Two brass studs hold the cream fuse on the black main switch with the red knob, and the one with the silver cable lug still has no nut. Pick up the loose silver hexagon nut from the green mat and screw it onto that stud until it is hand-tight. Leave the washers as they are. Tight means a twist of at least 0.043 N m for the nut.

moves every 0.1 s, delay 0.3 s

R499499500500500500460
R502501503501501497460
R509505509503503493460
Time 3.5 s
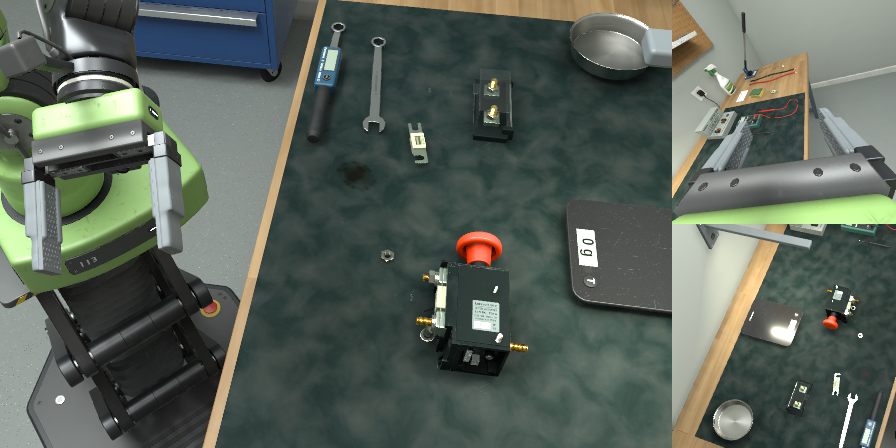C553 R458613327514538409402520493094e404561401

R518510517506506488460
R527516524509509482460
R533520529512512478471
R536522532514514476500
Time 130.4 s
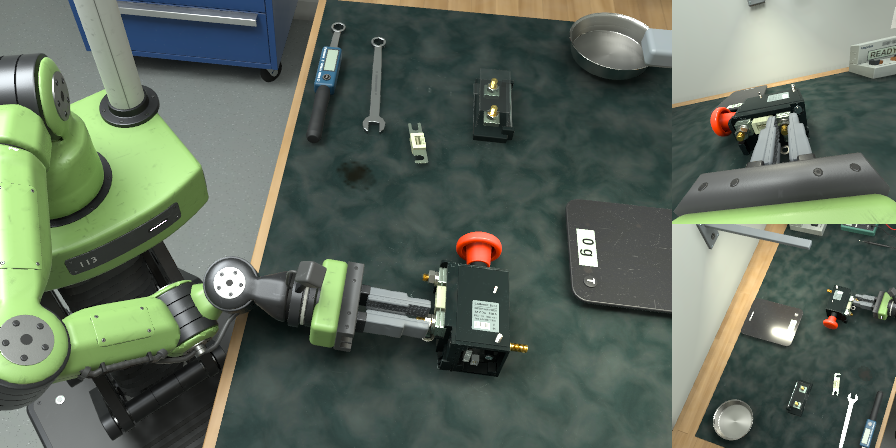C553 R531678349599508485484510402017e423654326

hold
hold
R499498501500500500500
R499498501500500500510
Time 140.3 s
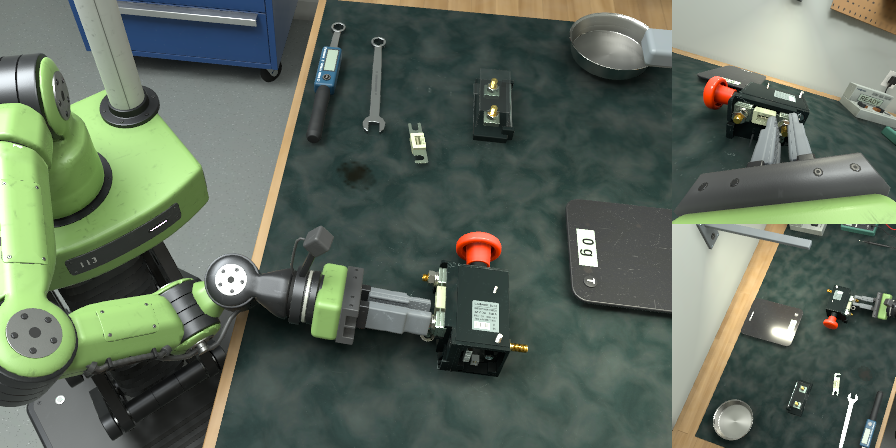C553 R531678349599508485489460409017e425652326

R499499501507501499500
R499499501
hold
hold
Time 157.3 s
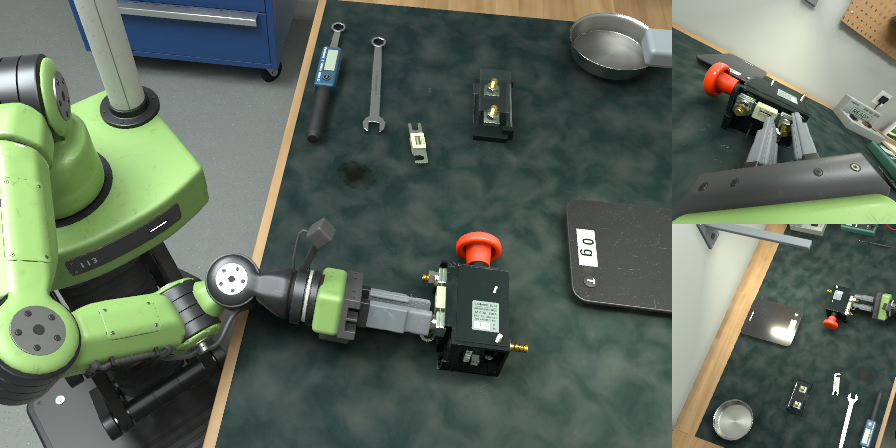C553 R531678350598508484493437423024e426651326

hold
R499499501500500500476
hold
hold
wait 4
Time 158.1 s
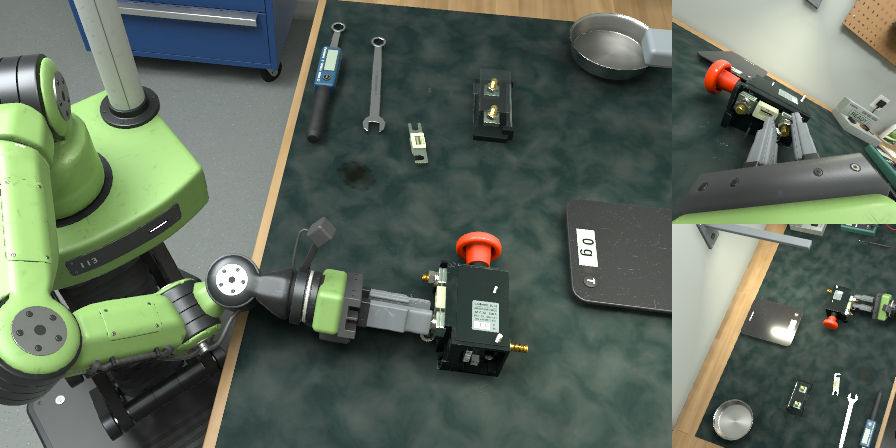C553 R531678350599508485493436424024e426651326

hold
R498498500501500500500
R498498500502500500500
hold
hold
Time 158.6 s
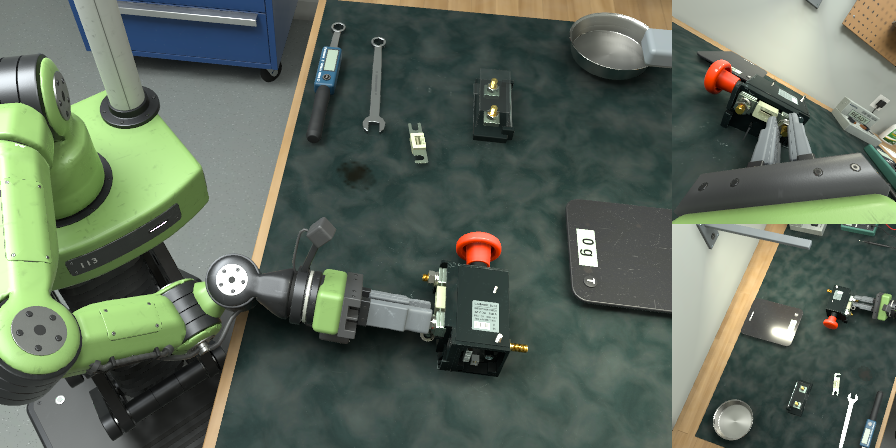C553 R531678350599508485493436424017e426651326

R498498500517502497500
R498498499532503494500
R498498499532503494500
R498498500523502496500
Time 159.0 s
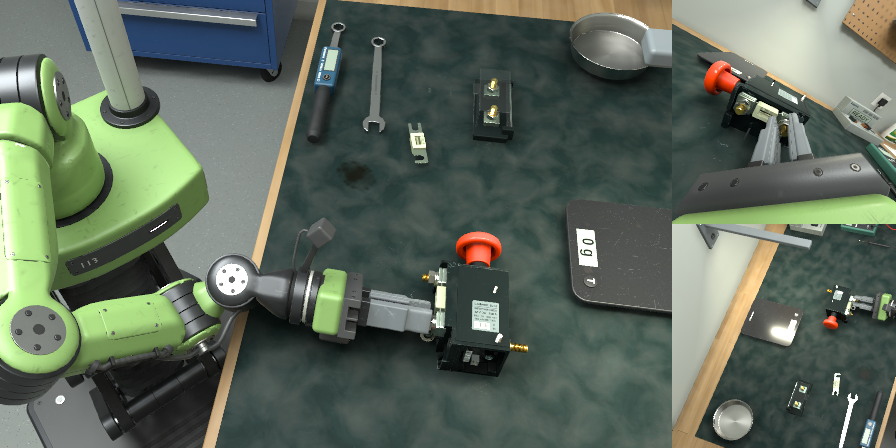C553 R531678350599508485493437423017e426651326

R498498500512502498500
R498498500504501499500
hold
hold
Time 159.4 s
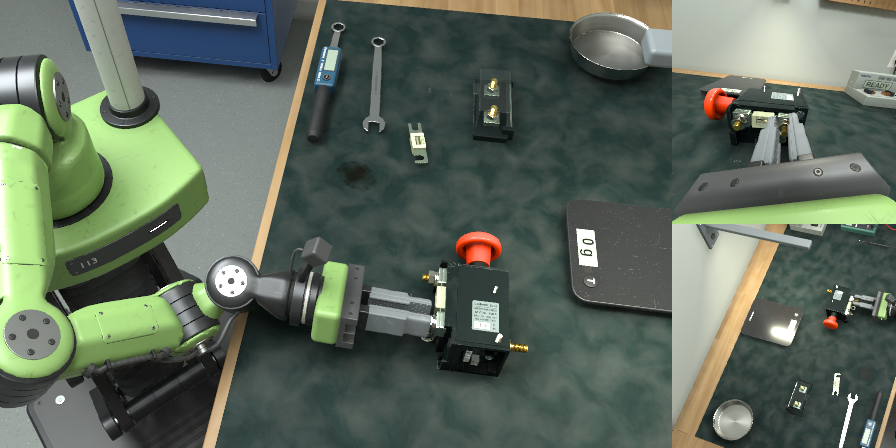C553 R531678349599508485488474404017e425652326

R498498500509501498500
R498498500517502497500
R498499500517502497500
R498499500513501498500
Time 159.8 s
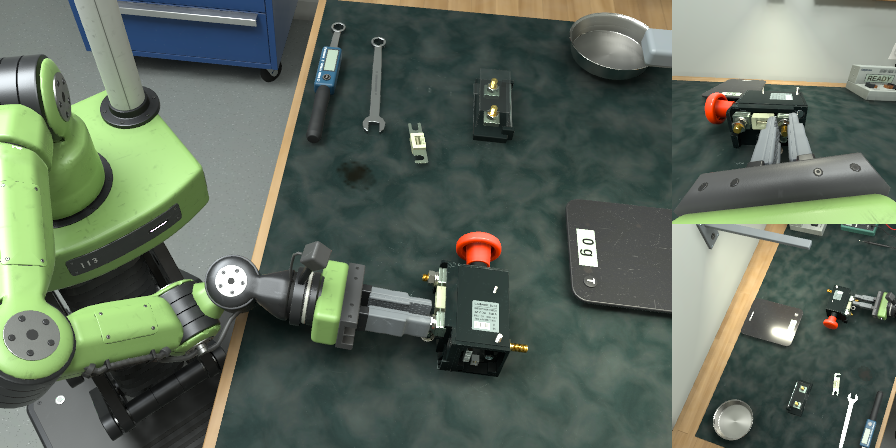C553 R531678349599508485487477404016e425652326

R498499500508501499500
hold
hold
hold
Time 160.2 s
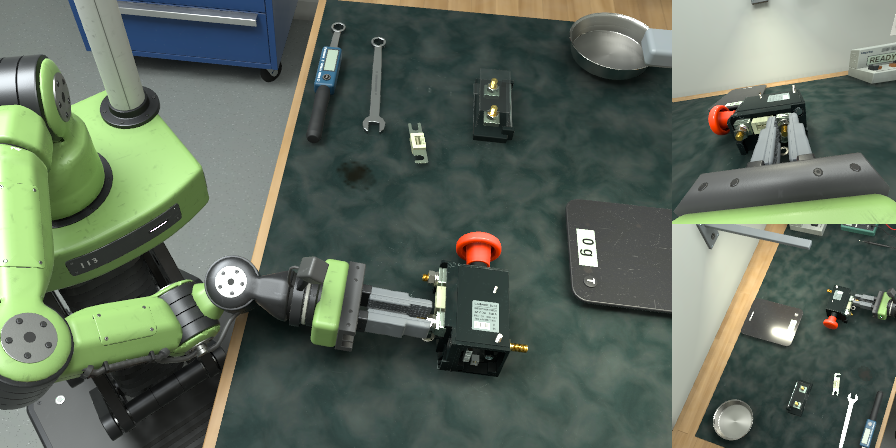C553 R531678349599508485485498401017e424653326

hold
R498499501511501498500
R498499500519501497500
R498498500519501497500
R499498500514501497500
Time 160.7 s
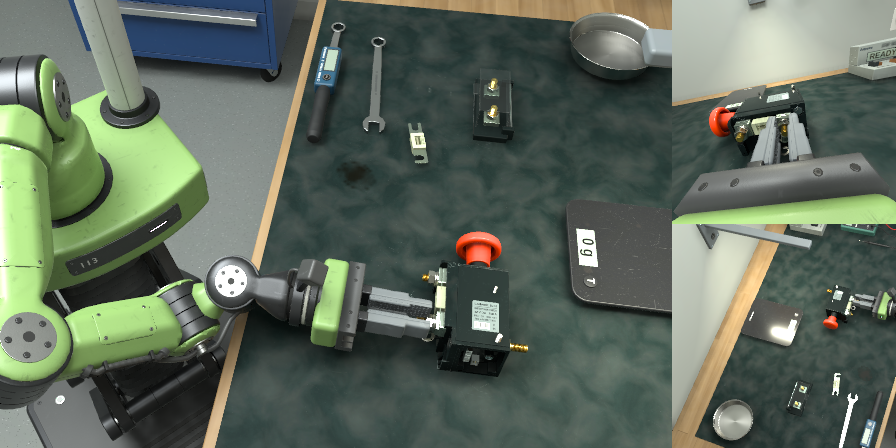C553 R531678349598508484484501401017e424653326

R499498501508501498500
hold
hold
R499499501501500500522
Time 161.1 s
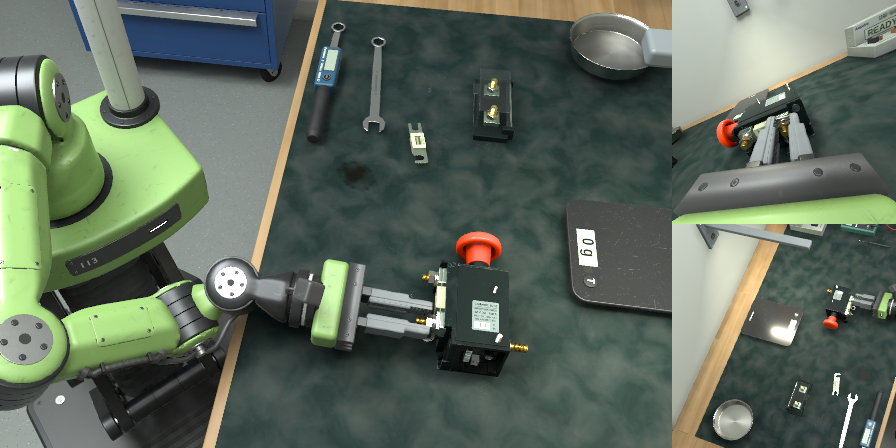C553 R531678348599508485483524404018e423654326

hold
hold
hold
hold
hold
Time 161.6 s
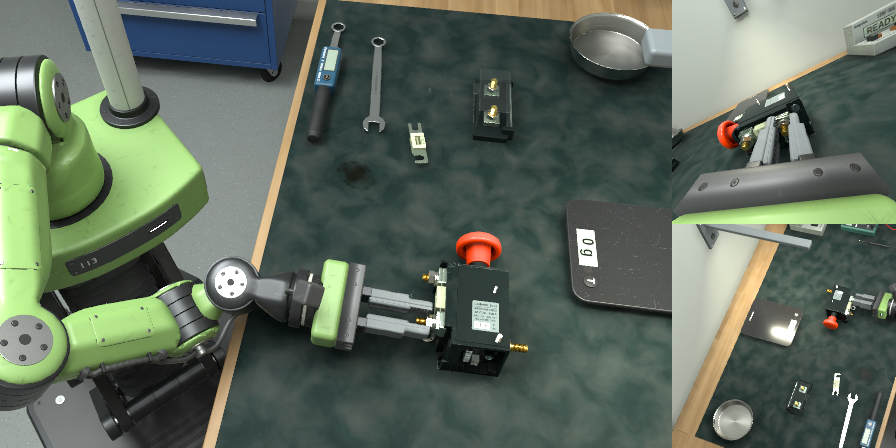C553 R531678348598508485483525405022e423654326

R497498500
R492497501500500501500
R487495503500500503500
R485492503501500508500
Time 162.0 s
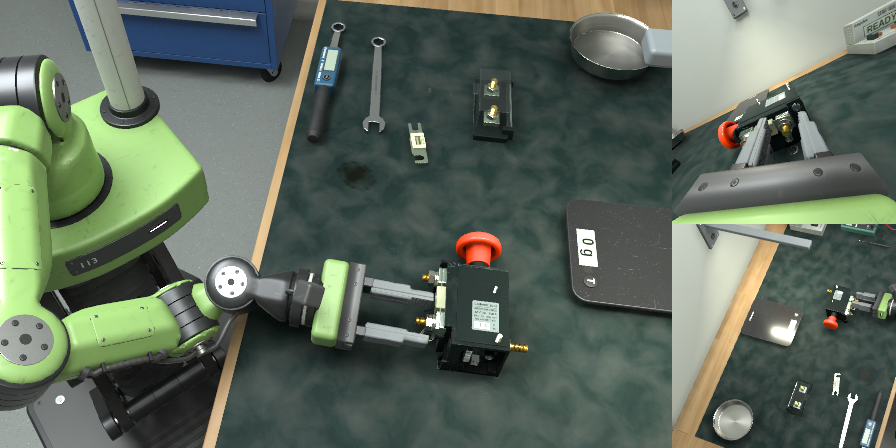C553 R531678349598508485483526405040e423654326

R485489504503499513500
R485486504503500516500
R486483503502500516500
R487478502502500516500
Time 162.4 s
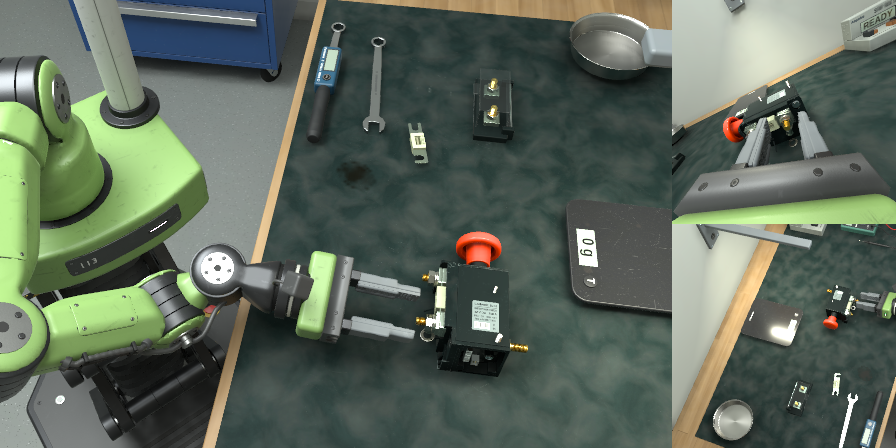C553 R526676349597517485481526405040e421647325

R487476502503501517500
R487474502503501516500
R488474501503501514500
R491478500502501511500
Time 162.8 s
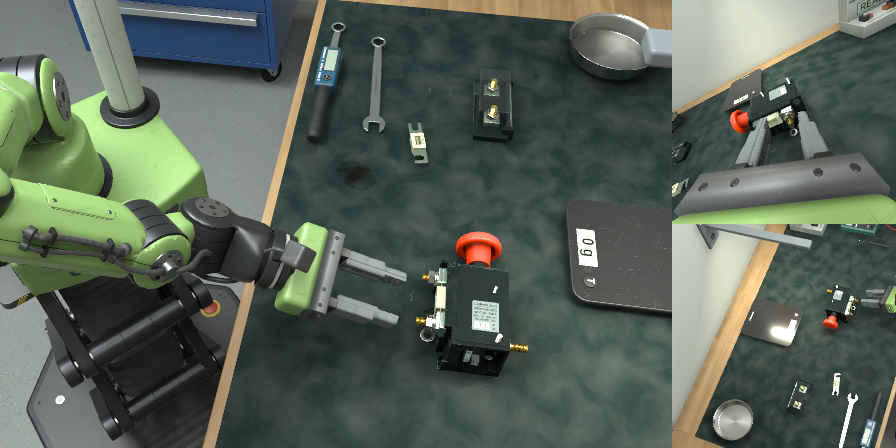C553 R520668350591539487476523406040e424605335

R494484500501500507500
R497491501
Re497500500
hold
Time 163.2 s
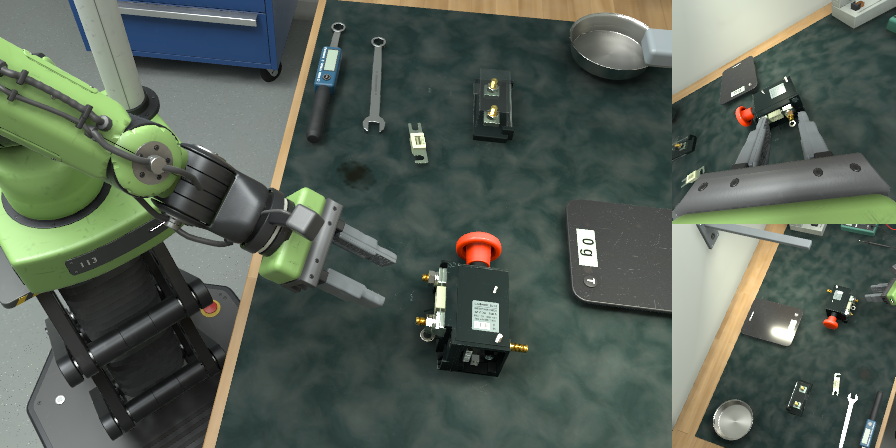C553 R516659351582556487470521407040e423580355

hold
R499498501500500500500
R499499501
hold
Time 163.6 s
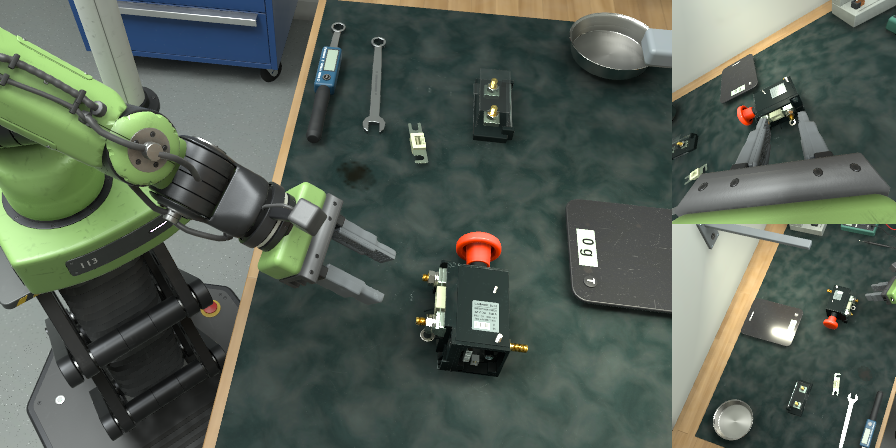C553 R516658351581557487471521407040e421579357

hold
hold
hold
hold
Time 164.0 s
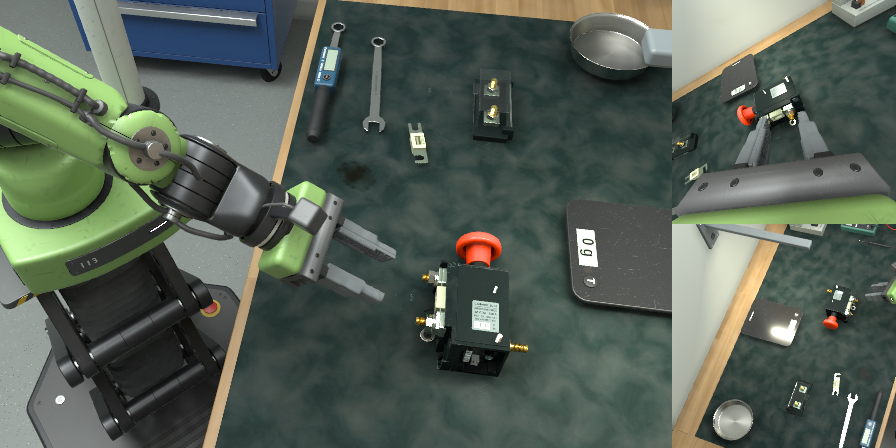C553 R516658351581557487471521407040e422579357

hold
hold
hold
hold
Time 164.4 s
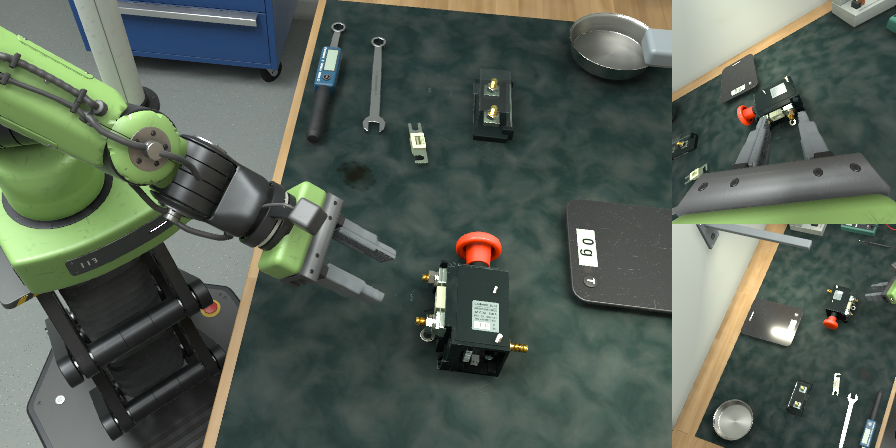C553 R516658351581557487471521407040e422579357

done
